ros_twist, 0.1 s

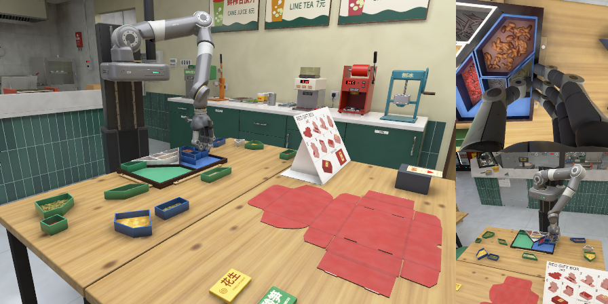R 274 282 52, -3 7 -100, -34 94 8, 0, tips 0 -11 175, 30 9 178, 0 10 178, -30 9 178. Base. Camera 1525 -423 448, -79 55 -28, 56 83 2

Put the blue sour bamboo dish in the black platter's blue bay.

twist: {linear: {x: 0.000, y: 0.000, z: 0.000}, angular: {x: 0.00, y: 0.00, z: 0.00}}
gripper: {position: 0.000}
thumb: {thumb_x: 0.000, thumb_y: -0.085, thumb_z: 0.045}
index: {index_x: 0.000, index_y: 0.038, index_z: 0.016}
middle: {middle_x: 0.000, middle_y: 0.033, middle_z: 0.016}
ring: {ring_x: 0.000, ring_y: 0.037, ring_z: 0.016}
cmd_vel: {linear: {x: 0.000, y: 0.000}, angular: {z: 0.00}}
